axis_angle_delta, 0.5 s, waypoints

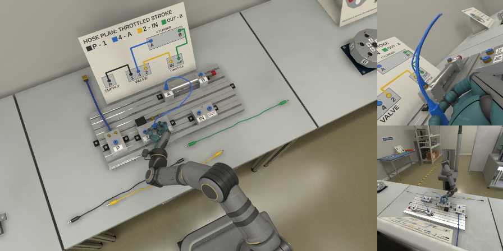R 643 117 924, 97 14 -22, 15 -99 2, 1, tips 17 29 89, 16 47 91, 5 38 52. Camera 191 247 2048, 32 -21 -92, -44 -90 4

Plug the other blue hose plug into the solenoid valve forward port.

position: -0.2 0.5 -1.7; rotation: 0.10 0.70 0.71 0.5; gripper: 0.1; thumb: 0.2 2.3 -1.5; index: 0.6 -2.3 -2.0; middle: 0.0 0.0 0.0
